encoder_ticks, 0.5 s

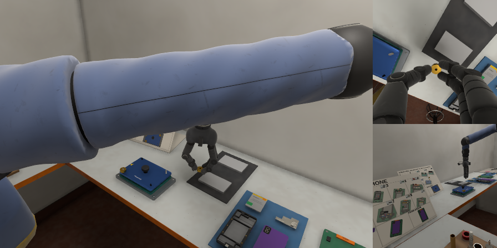R joints 106 55 -120 115 -72 0 -138, 664 -370 110, 0 -1 -100, 27 -96 1, 14, tips 0 -19 176, 15 18 178, -15 17 178. Torso joints 729. Base. Camera -61 -608 695, 82 34 -47, 40 -91 4
3250,2675,684,3353,1231,2054,478,14,0,-19,176,15,18,178,-15,17,178,729,0,0,2048

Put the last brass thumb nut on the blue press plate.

3220,2562,714,3403,1245,2037,508,0,0,-10,173,15,12,176,-15,11,176,732,0,0,2048
